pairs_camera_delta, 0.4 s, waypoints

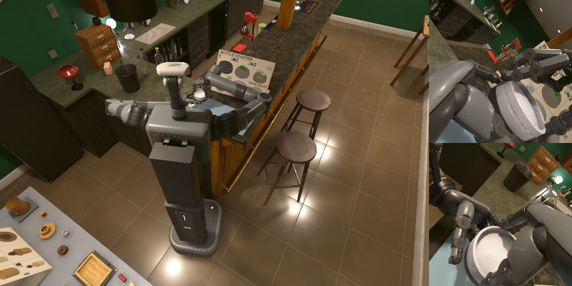R -94 -339 1535, 0 62 78, -83 -43 35, 86, tips 16 -2 124, 28 101 125, 6 101 125, -14 42 56. L -111 -313 1571, 98 -14 10, 17 70 -70, 71, tips 17 13 122, 29 -105 124, 6 -44 75, -13 -40 67. Base. Camera 1131, 0 -62 -78

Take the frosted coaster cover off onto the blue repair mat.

R: position x=+0 y=+0 z=-1 rotation rx=+0.0 ry=-0.2 rz=-0.2 grip=-14 thumb thumb_x=+6 thumb_y=+45 thumb_z=-4 index index_x=-1 index_y=-17 index_z=+3 middle middle_x=+0 middle_y=-21 middle_z=-1 ring ring_x=+0 ring_y=+0 ring_z=+0 | L: position x=+15 y=-3 z=-1 rotation rx=-0.1 ry=-0.1 rz=+0.1 grip=+1 thumb thumb_x=+0 thumb_y=+0 thumb_z=+0 index index_x=+0 index_y=-1 index_z=+0 ring ring_x=+0 ring_y=+1 ring_z=+0 | base forward=+0 left=+0 turn_left=-0.1
